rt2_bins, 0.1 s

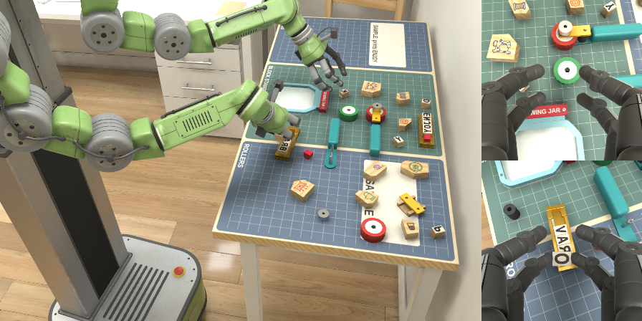R 498 232 95, 13 63 -76, 98 -19 0, 30, tips 18 -23 146, 18 23 146, -18 18 148, -18 -18 148. L 594 454 114, 62 1 -79, 1 -100 0, 37, tips 18 26 147, 18 -27 147, -18 -27 147, -18 27 146. Base. Camera 776 -738 916, -28 68 -68, 94 33 -6

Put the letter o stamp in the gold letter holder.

0 129 143 125 127 128 137 193 128 128 128 128 128 128 128 128 128 128 128 128 128 128 128 128 128 128 180 128 128 128 128 128 128 128 128 128 128 128 128 128 128 128
